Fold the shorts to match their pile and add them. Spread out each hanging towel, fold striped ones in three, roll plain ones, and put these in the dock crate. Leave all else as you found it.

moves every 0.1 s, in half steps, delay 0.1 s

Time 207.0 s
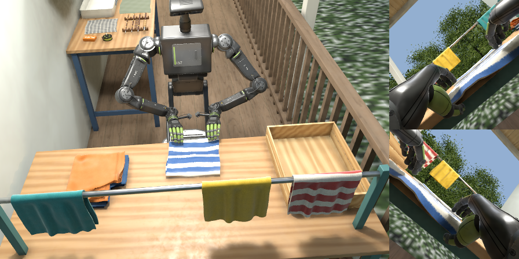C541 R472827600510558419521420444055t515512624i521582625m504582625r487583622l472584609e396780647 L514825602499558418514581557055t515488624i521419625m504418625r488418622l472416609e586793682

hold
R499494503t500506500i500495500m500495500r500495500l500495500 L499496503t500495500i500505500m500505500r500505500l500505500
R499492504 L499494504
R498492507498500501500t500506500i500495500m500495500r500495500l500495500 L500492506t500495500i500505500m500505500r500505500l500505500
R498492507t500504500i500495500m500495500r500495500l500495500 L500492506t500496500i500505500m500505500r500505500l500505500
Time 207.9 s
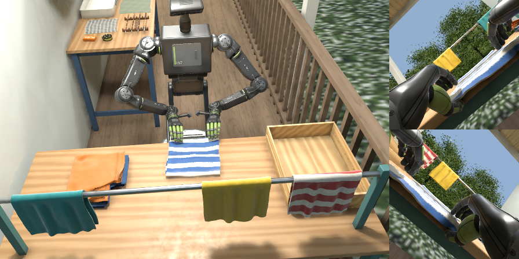C541 R472825601510558419521419445036t515521624i521572625m504572625r487572622l472574609e395779647 L514823604500558418514581557036t515480624i521429625m504428625r488429622l472426609e587792682

R500492506t500504500i500496500m500495500r500494500l500495500 L498492507t500496500i500505500m500505500r500506500l500505500
R499492504t500504500i500496500m500495500r500494500l500495500e503494495 L500494506t500496500i500505500m500505500r500506500l500505500
R500492506t500504500i500496500m500495500r500494500l500495500 L500492506t500496500i500505500m500505500r500506500l500505500
R500492506t500505500i500496500m500495500r500494500l500495500 L500492506t500495500i500505500m500505500r500506500l500505500
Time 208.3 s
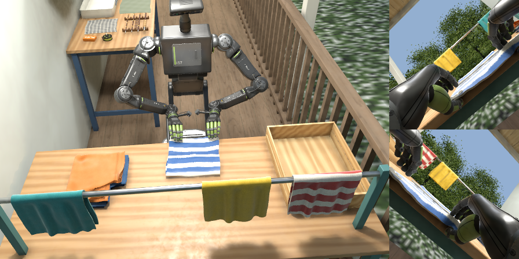C541 R472823602510558419521419445026t515525624i521567625m504565625r487565622l472567609e395778646 L514822605500558418514581557026t515475624i521435625m504435625r488436622l472432609e588791682

R500492506t500505500i500495500m500495500r500494500l500495500 L500492506t500495500i500505500m500505500r500506500l500506500
R498492507t500505500i500495500m500495500r500494500l500495500 L499492504t500495500i500505500m500505500r500506500l500506500
R498492507t500505500i500495500m500495500r500494500l500495500 L499494504t499495500i500505500m500505500r500506500l501506500
R499492504t500505500i500495500m500495500r500494500l500495500 L500494506t499495500i500505500m500505500r500506500l501506500
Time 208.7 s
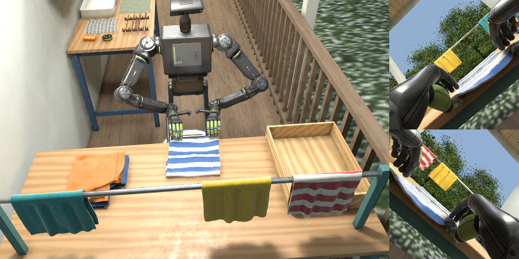C541 R472822603510558419521419445014t515531624i521561625m504559626r487557622l472561609e394778647 L514820606499558418514581557014t516470624i521441625m504441625r488444622l472439609e588791683

Rt500505500i500495500m500495500r500494500l500495500 Lt500495500i500505500m500505500r500506499l500506500
Rt500505500i500495500m500495500r500494499l500495500 L499496503t500495500i500506500m500505500r500506499l500505500
R499498503t500505500i500495500m500494500r500494499l500494500 Lt500495500i500506500m500506500r500505500l500506500
Rt500506500i500494500m500494500l500494500 Lt500495500i500506499m500506500l500506500
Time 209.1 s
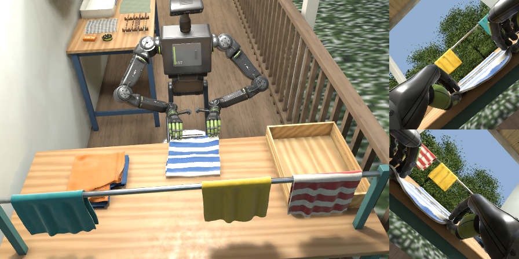C541 R472821604510558419521419445003t515536625i521556626m504553626r487550622l472555609e394778646 L514820606500558418514581557003t515464625i521447626m504447626r488451621l472446609e588791683

Rt500506499i500494499m500494499l501495500 Lt500493499i500506498m500506499
Rt500508499i500493498 Lt500492499m500504499
Rt500511497i500494498 Lt501488497i499507498
Rt502526490i499487495m501492496 Lt503474489i498514494m501507496
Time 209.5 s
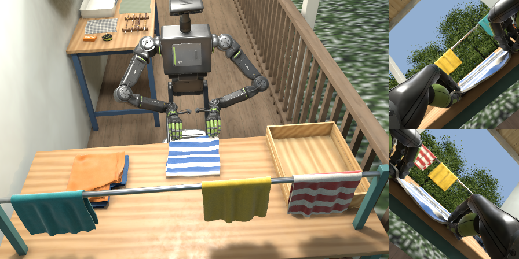C541 R472821604510558419521419445000t515537626i521551626m504551627r487547621l473549609e394778647 L514820606500558418514581557000t514463626i522449626m503450626r488453622l472452609e588791683

Rt504538480i498480491m501488493 Lt506461480i497522490m502512493
Rt505542476i497478489m501486492 Lt506458477i496524489m502513493
Ri497478489
Rt504540477 Li497523488
Rt504534480 Lt508459477
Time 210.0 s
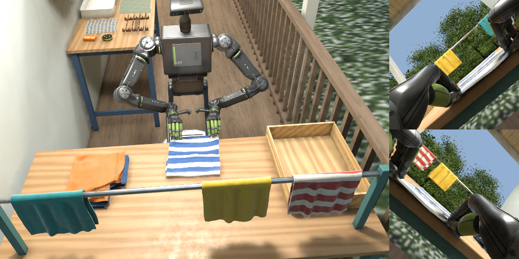C541 R472821604510558419521419445000t516545623i522549625m504549626r487547621l473549609e394778647 L514820606499558418514581557000t513461625i521451625m502451626r488454622l472452609e588791683

hold
R500492500 L500492500502500499500
R499482496504500499500 L501482496504500499500
R498470488508500500500 L500470487508498500500
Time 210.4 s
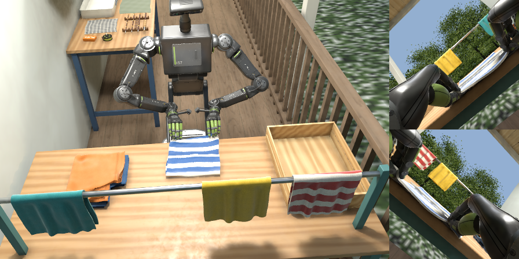C541 R472820604510558419521419445000t515545623i522550626m504549626r487547621l473549609e393777646 L514819606499559419514580558000t513461625i521450626m502451626r488454622l472452609e589790682

R500458479511500501500 L500460479510498499500
R498454473511500501500e487460485 L498452473511500501500
R499452469511500501500e489456485 L499452469513500500500
R498456465513500500500e488460489 L499456465513500500500
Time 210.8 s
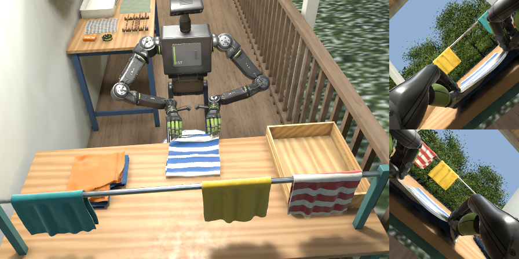C541 R472812599510564424521424438000t515545623i522550626m504549626r487547621l473549609e390769644 L514811601500565424514575564000t513461625i521450626m502451626r488454622l472452609e589786678

R498458465513500500500e488458489 L499460463511500501500
R497462463513500500500 L498462461511500501500
R498464459511500501500 L498464459513500500500
R499468456513500500500 L498468454513500500500e494468462
